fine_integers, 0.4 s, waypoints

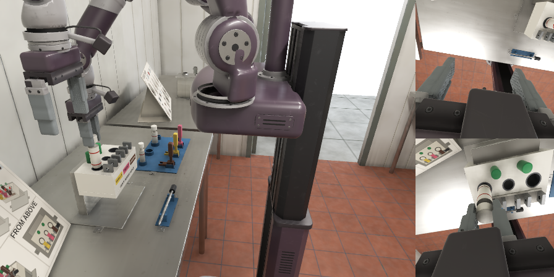R 430 95 275, -1 -1 -100, 0 -100 1, 27. L 350 300 427, 0 -1 -100, 0 -100 1, 94. Base. Camera 31 756 624, 10 -89 -44, -99 -12 2
43022,9522,27521,31306,-67,-167,2651,34962,30033,42694,31344,-11,-35,9400,0,0,0

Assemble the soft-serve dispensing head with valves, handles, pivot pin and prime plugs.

42924,9577,23659,31329,-63,-128,0,34934,30019,42699,31347,0,-29,9400,-12,-9,-1
